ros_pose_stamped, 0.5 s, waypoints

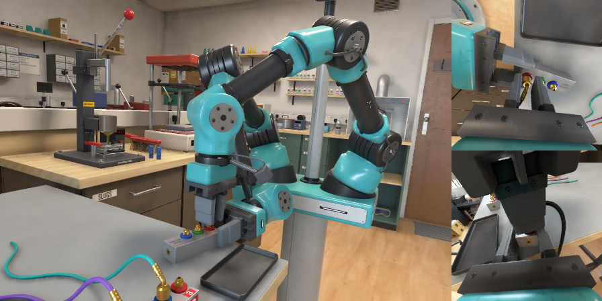R 694 -10 23, 96 -24 -12, -25 -97 0, 35. L 703 -18 59, 0 -1 -100, 100 -7 0, 21. Camera 1176 273 268, -86 -48 -15, -50 87 6
right_pose: {position: {x: 0.6937, y: -0.0096, z: 0.0225}, orientation: {x: 0.743, y: -0.092, z: 0.658, w: 0.082}}
right_gripper: {position: 0.0347}
left_pose: {position: {x: 0.7033, y: -0.0185, z: 0.0588}, orientation: {x: 0.732, y: 0.681, z: 0.000, w: 0.003}}
left_gripper: {position: 0.0206}

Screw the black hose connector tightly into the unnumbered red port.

right_pose: {position: {x: 0.6939, y: -0.0096, z: 0.0225}, orientation: {x: 0.742, y: -0.093, z: 0.659, w: 0.082}}
right_gripper: {position: 0.0004}
left_pose: {position: {x: 0.7034, y: -0.0184, z: 0.0579}, orientation: {x: 0.630, y: 0.777, z: 0.000, w: 0.004}}
left_gripper: {position: 0.0096}
